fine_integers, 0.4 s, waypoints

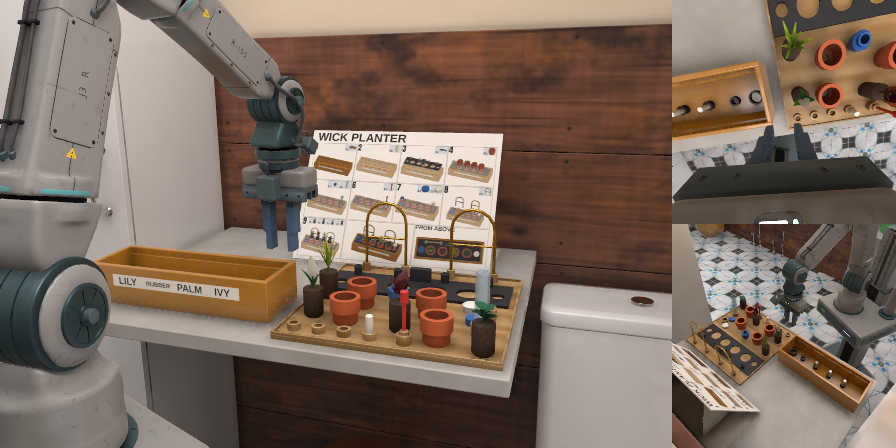R 481 82 141, 0 0 -100, 29 -96 0, 28. Camera -190 -641 427, 72 65 -25, 67 -75 -2
48122,8192,14138,31076,4539,29,2767

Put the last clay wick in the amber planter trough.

50180,-3840,12703,31079,4358,12,2767
